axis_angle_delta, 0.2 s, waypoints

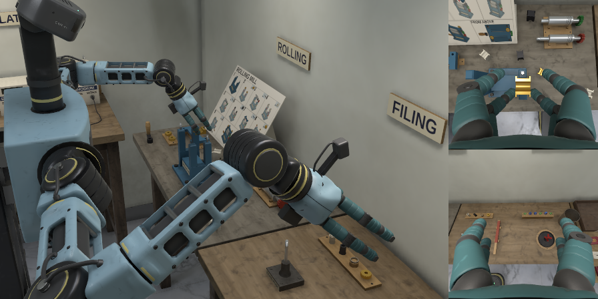R 459 -489 1231, 77 1 -64, 0 -100 0, 112, tips 19 -66 131, 19 66 131, -19 66 131, -19 -66 131. L 515 430 1016, 50 -2 -87, -2 -100 1, 58, tips 19 37 131, 19 -37 131, -19 -19 130, -19 18 130. Base. Camera 33 -1048 1681, 32 84 -44, 93 -36 0

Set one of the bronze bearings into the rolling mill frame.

right position: 0.0 -0.1 0.0; thumb: 0.0 0.0 0.0; index: 0.0 0.0 0.0; middle: 0.0 0.0 0.0; ring: 0.0 0.0 0.0
left position: -0.1 0.2 -0.7; rotation: 0.12 0.02 0.99 1.1; gripper: 5.8; thumb: 0.0 0.0 0.0; index: 0.0 0.0 0.0; middle: 0.0 2.0 -0.9; ring: 0.0 -2.0 -0.9
base: -0.1 0.0 0.0
